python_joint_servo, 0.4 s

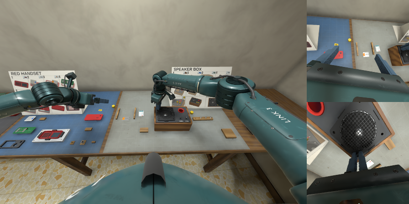R joints 85 6 -102 54 -87 76 168, 566 -32 102, 0 1 -100, -87 49 1, 7. L joints 84 77 -93 120 -123 46 42, 509 297 217, 67 -19 -71, -25 -97 3, 110. Torso joints 440. Base. Head 0 43. Camera 112 0 571, 73 0 -68, 0 -100 0
right.servo_j([1.476, 0.101, -1.782, 0.949, -1.511, 1.331, 2.934])
right.gripper.move(0.007)
left.servo_j([1.465, 1.344, -1.616, 2.095, -2.139, 0.795, 0.738])
left.gripper.move(0.110)
torso.move(0.440)
base.move(0.000, 0.000, 0.000)
head.move(0.001, 0.751)

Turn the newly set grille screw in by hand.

right.servo_j([1.474, 0.099, -1.779, 0.940, -1.505, 1.338, 2.918])
right.gripper.move(0.022)
